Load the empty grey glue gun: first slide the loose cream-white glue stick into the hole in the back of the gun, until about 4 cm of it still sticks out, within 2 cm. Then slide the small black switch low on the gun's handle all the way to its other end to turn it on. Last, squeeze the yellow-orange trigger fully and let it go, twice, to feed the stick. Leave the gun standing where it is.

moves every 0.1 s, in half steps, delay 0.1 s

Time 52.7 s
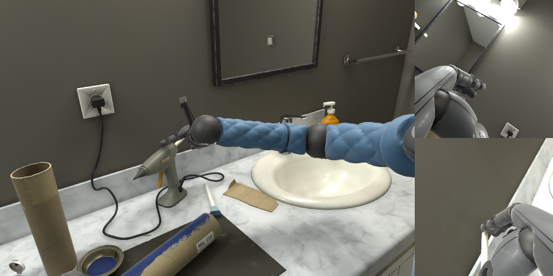C522 R472582454423546545557517580096t517488622i529601625m506606624r482606621e569573420 L465528282513504599589543487096t517513622i529394624m506393625r482393621e509603201

R505528496518494488500t498501500
R505536496519494486500t494502500
R504540498517496485500t492503501
R503542499516496484500t486504501e498506499
R501540498t481504501
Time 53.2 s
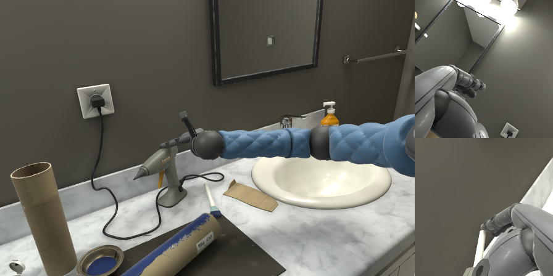C522 R473585454424543549555503584096t532485621i529601625m506606624r482606621e571574420 L465528282513503599589543487096t517513622i529394624m506393625r482393621e510603201

R501538498507500486500t476505502
Rt472505501
Rt470506501
Rt468506501
R500536500507498486500t476506502i500501499m500496500r500496500
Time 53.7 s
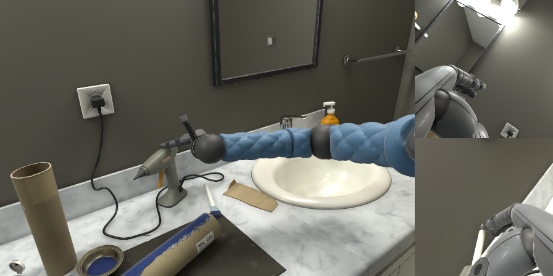C522 R473585454424542549554499584096t537486621i528601625m506606624r482606621e571574420 L465528281513503599589543487096t517513622i529394624m506393625r482393621e509603201

R499536497509496484500t478507502
R498538496t480505502i500500499m500495500r500495500
R498538496509498484500t480504502i500503499m500496500r500496500
R497538493t480509502m500495500r500495500
R497538493t480503501i500501500m500499500r500495500
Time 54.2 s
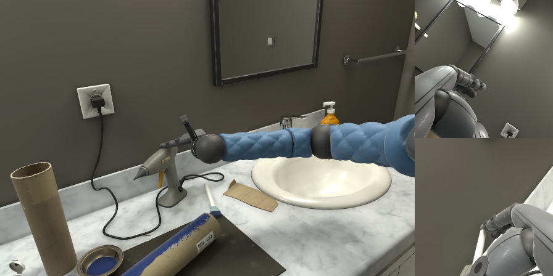C522 R473585454423542549553498585096t538487621i528600625m506600624r483600621e571574420 L465528282513503599589543487096t517513622i529394624m506393625r482393621e509603201

R497538493t480508503i500495501m500499500
R497538493t480517505i499489503m500496501
R496538492
R494540491t481524504i499485503m500495500
R495540494507498486500t480517503i499487503m500498500
